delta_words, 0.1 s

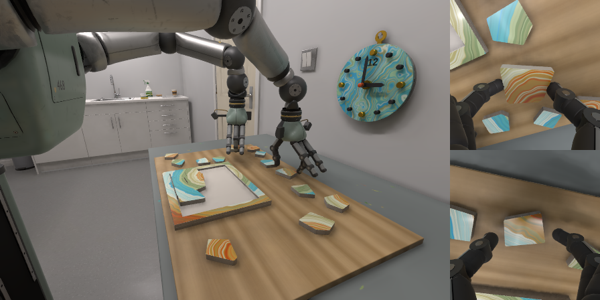R 198 256 607, 2 100 0, 61 -1 -80, 67, tips 0 -43 145, 23 103 129, 0 42 147, -23 103 129. L 40 232 755, -2 100 -2, 11 2 99, 51, tips 0 36 145, 23 -93 137, 0 -33 147, -23 -93 137. Base. Camera 305, -1 31 95, 100 2 0

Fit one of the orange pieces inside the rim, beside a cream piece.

R right 0 open 1t500500500i500500500m500500500r500500500 L left 36 up 2 near 47 tipnear 2 cw 22 tipleft 2 close 15t500497499i500500499m500505499r500496497 B500500500
